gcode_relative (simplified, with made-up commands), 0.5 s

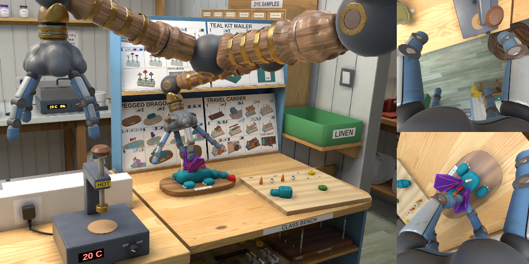R 790 -251 976, -39 11 -91, 78 -48 -39, 7, tips 0 -14 179, 137 0 165, 0 13 179, -139 0 164. L 676 449 1257, 0 0 -100, 0 -100 0, 195, tips 0 110 179, 110 0 179, 0 -110 179, -110 0 179. Base. Camera -66 1056 1490, 51 -82 -26, -84 -54 4

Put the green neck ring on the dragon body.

T1 G91 G1 X8.3 Y-15.8 Z51.7 A-0.4 B-0.4 C-0.2 S35.4
T1 M100 (thumb) 0.0 -14.3 -0.1
T1 M100 (index) 8.2 0.0 -6.6
T1 M100 (middle) 0.0 15.1 -0.2
T1 M100 (ring) -8.2 0.0 -7.1
